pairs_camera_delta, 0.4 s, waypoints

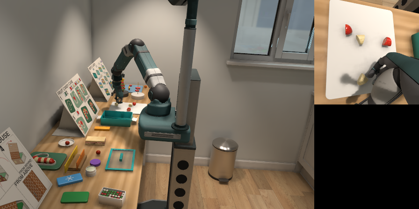R -312 -34 2022, -48 57 67, 53 79 -30, 45, tips 18 -2 124, 17 73 108, 6 44 75. Base. Camera 1621, 6 -93 -36

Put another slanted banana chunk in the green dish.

position x=-2 y=+21 z=+8 rotation rx=+0.0 ry=-0.2 rz=-0.1 grip=+2 thumb thumb_x=+2 thumb_y=-2 thumb_z=+0 index index_x=+0 index_y=+0 index_z=+0 middle middle_x=+0 middle_y=+0 middle_z=+0 | base forward=+0 left=+0 turn_left=+0.0
